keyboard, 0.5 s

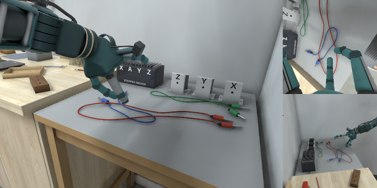R -49 181 435, 33 86 38, -58 50 -64, 90, tips 0 -116 131, 19 11 152, -19 11 152. Base. Camera 271, 1 39 92, 100 -1 0

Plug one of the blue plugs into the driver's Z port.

> x1 B 108 11 12.1
